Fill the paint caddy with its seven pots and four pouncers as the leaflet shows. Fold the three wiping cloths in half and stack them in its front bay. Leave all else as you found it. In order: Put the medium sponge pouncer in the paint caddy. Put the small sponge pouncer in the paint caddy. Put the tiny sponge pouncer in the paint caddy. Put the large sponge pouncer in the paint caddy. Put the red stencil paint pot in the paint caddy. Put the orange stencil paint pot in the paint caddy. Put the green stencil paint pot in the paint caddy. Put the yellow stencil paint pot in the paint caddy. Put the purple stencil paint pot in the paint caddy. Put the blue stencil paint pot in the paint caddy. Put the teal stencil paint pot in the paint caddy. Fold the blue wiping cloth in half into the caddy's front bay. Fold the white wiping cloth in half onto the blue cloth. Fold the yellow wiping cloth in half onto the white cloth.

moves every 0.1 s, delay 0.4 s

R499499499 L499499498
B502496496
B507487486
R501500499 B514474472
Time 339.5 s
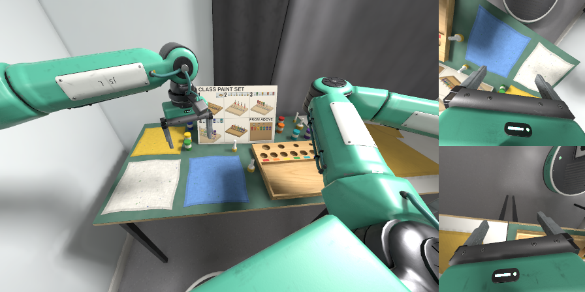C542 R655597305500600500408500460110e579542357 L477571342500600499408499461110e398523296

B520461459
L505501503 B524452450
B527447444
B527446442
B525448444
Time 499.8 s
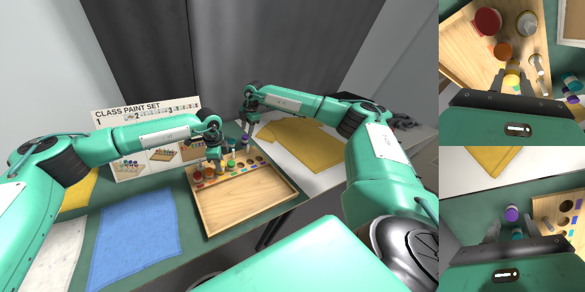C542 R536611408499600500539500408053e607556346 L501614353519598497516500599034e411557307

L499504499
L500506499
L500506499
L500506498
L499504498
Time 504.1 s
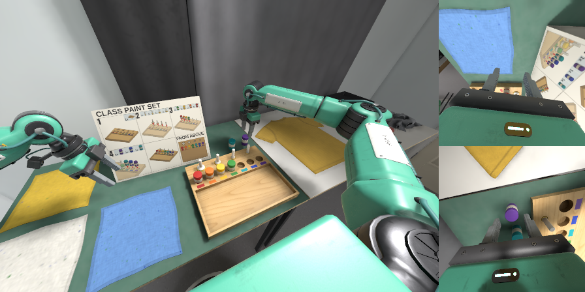C542 R536611408499600500539500408053e608556347 L409597327532594507479500598054e346557242

L454500505501495498500
L456501515501494498500
L465502528500496499500
L473503538500497499500
L481503545
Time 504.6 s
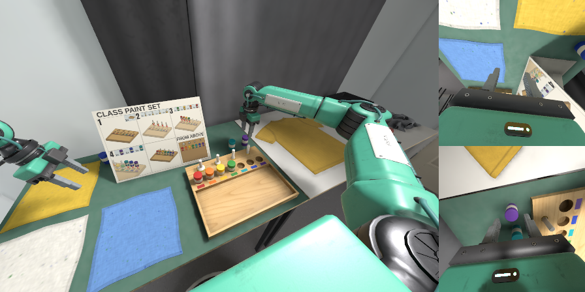C542 R536612408499600500539500408053e608557347 L383598326535593512470499595054e343558229

L483503547501498500500
L485502547501498500500
L485502547501497500500
L486504547501497499500
L488508546
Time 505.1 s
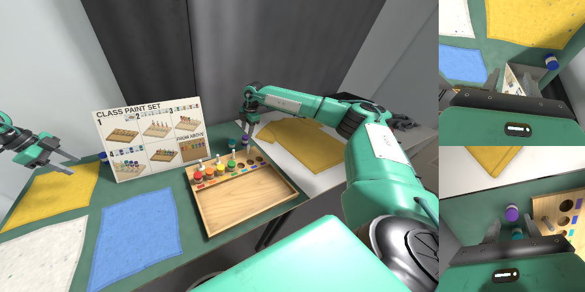C542 R536612408499600500539500408053e608557346 L369600345537592513465500594054e347559245

L494516538501498500500
L500521527
L503519514
L504512505
L503506501
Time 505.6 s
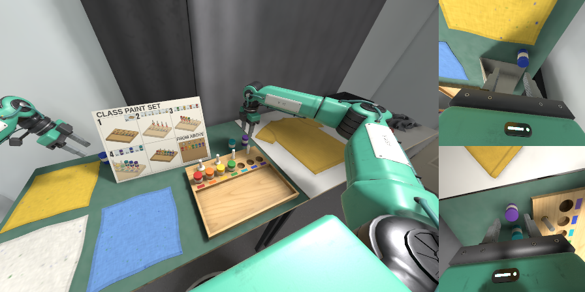C542 R536612408499600500539500408053e608557346 L362604368538591516462500592054e359560268

hold
hold
hold
hold
hold
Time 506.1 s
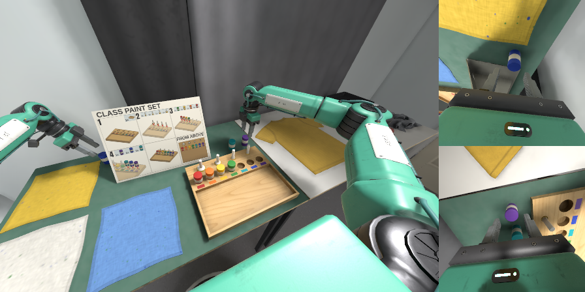C542 R536612408499600500539500408053e608557346 L363611372538591516461500592054e362563272

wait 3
R500502499 L501499498
R500506499
R500513499
R499518499500500499497 L500499499
R499520499
R500520499500500500497
R501515499
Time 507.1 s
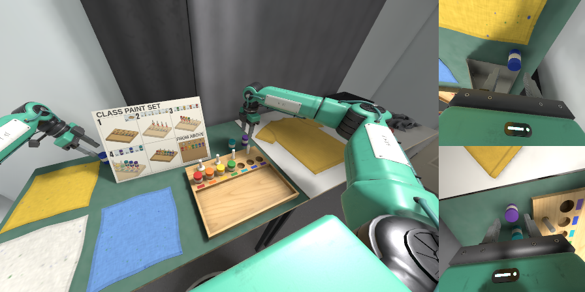C542 R536614408499600500539500408053e608558346 L363611372537591516461499592054e362563272

R501509499
hold
hold
R499498499
hold
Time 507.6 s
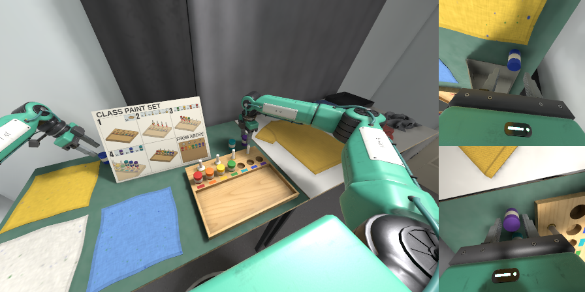C542 R536624408500600500539500408047e607561346 L363611372537591516461500592054e362563272

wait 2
R500499499500500500497
R500499499500500500496
hold
R500499499500500500497
hold
R500499499501500500497
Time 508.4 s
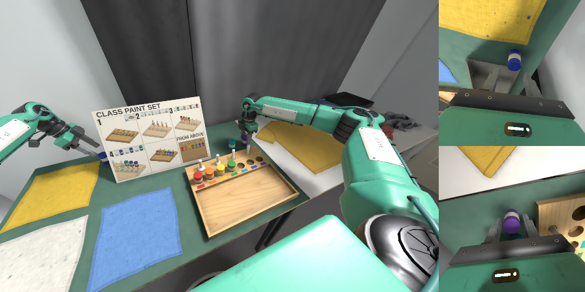C542 R536624408500600500539500408043e607561347 L363611372537591516461500592054e362563272

hold
R500499498500500500497
hold
R500499499500500500497
hold
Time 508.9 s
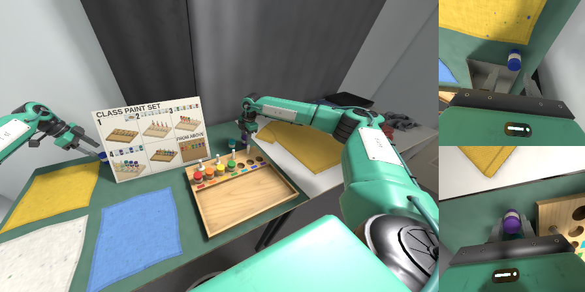C542 R536624408500600500539500408037e607561346 L363611372537591516461500592054e362563272

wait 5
R500495499
R500489499
R500479499
R501470498
R501462498
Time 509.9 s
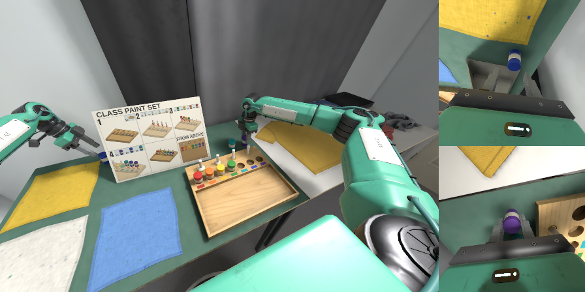C542 R536624408500600500539500408033e607561347 L363611372537591516461500592054e362563272

R501460497
R503462490
R506467481
R510478471
R512491463
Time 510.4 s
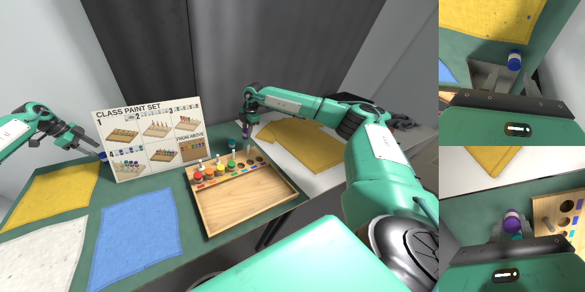C542 R536609407500600500539500408033e608556346 L363611372537591516461500592054e362563272

R514498459
R514500460
R514500459
R513503460
R511512465
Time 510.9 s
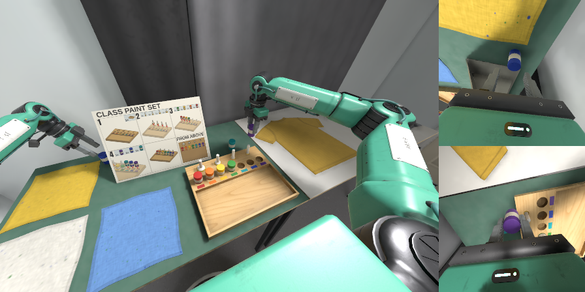C542 R541600393500600501539501408033e618554339 L363610372537591516461500592054e362563272

R509522472
R505528483
R502529493
R500523498
R500514499e498501503
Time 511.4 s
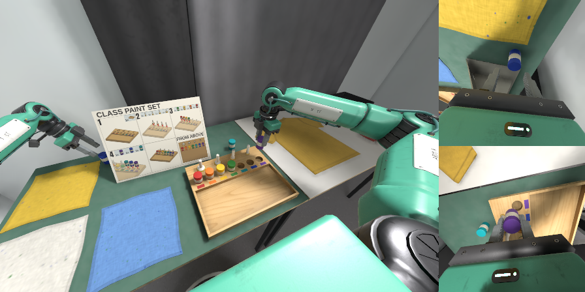C542 R548605375500600501539501408033e629556329 L363610372537591516461499592054e362563272

R500505499e498498503 Le502498504
hold
hold
hold
hold
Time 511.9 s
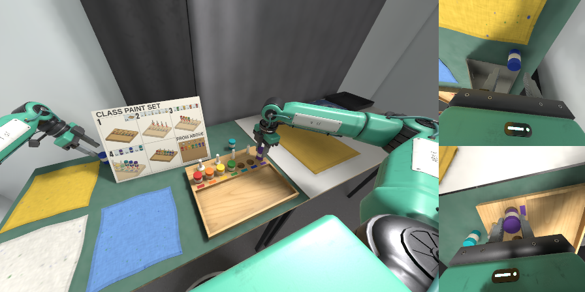C542 R548614373500600500539500408033e630557328 L363610372537591516461500592054e362562272

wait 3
R500501499
R500504500
R500504500
R500503500
R500503499
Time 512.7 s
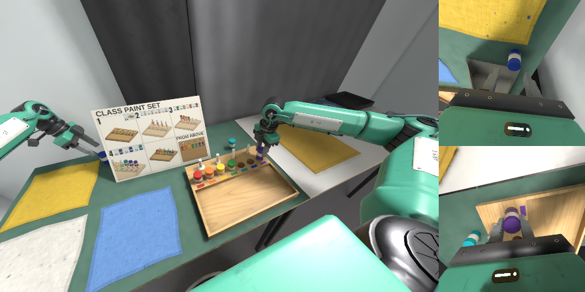C542 R548614373500600500539500408033e630557328 L363610372537591516461500592054e362561272

R500503499
R500504499
R500505499
R500506499
R500506499
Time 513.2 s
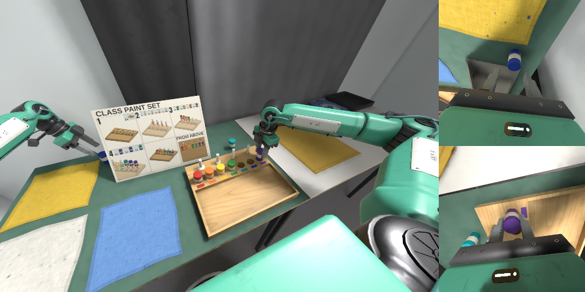C542 R548617373500600500539500408033e630558328 L363610372537591516461499592054e362561272

R500504499
R500502499
hold
hold
hold
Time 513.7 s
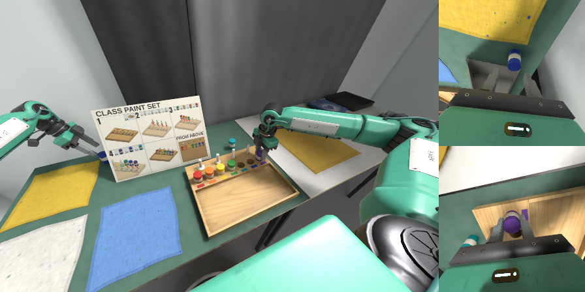C542 R548620373500600500539500408033e630559328 L363610372537591516461500592054e362561272

R500500499500500500513
hold
hold
hold
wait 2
R500493498
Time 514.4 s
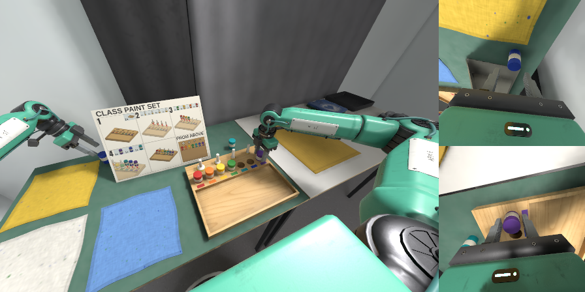C542 R548621373500600500539500408046e630559328 L363610372537591516461500592054e362561272

R500486498
R500475499
R500467500
R499462504
R499463512500500499503
R498472523
